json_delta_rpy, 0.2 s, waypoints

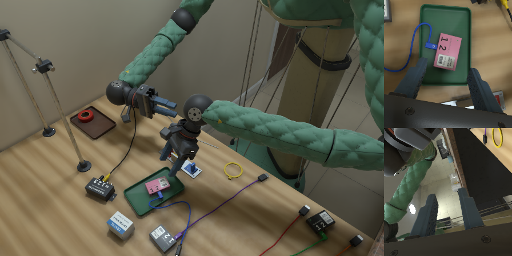R 545 249 171, -81 58 -3, -3 -10 -99, 30. L 590 413 98, 48 13 -87, 25 -97 0, 58. Camera 632 966 800, -15 -70 -70, -98 21 0

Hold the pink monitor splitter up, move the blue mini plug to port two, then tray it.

{"right": {"position": {"x": 0.3, "y": 0.0, "z": -0.6}}, "left": {"position": {"x": -5.9, "y": -0.4, "z": 12.4}, "rotation": {"roll": 0.0, "pitch": 0.3, "yaw": 0.0}}}
